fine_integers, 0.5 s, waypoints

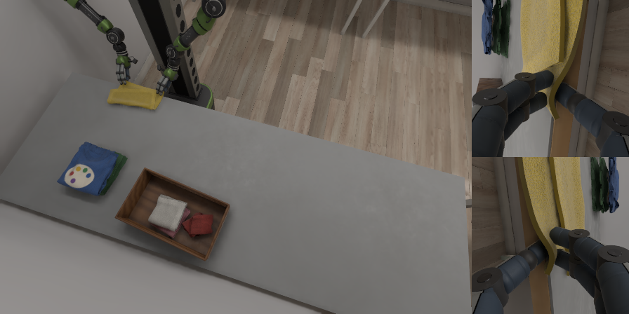R 264 -113 791, 90 26 -36, 38 0 93, 0, tips 0 -8 147, 12 8 148, -12 7 148. L 270 117 791, 90 -26 -36, -38 0 -93, 1, tips 0 11 147, 12 -5 148, -12 -9 148. Base. Camera 887 732 1835, -33 -9 -94, -28 96 1
26435,-11271,79072,13998,16650,12378,0,0,-802,14701,1151,787,14827,-1152,736,14825,26964,11665,79066,-13973,16669,-12370,133,0,1131,14720,1152,-524,14827,-1151,-898,14813,0,0,0

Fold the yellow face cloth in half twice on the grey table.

26375,-11268,79276,14000,16648,12378,0,0,778,13930,1152,-575,14265,-1152,-637,14247,26851,11704,79239,-13978,16667,-12373,0,0,-524,14001,1152,673,14226,-1151,87,14339,-6,0,0
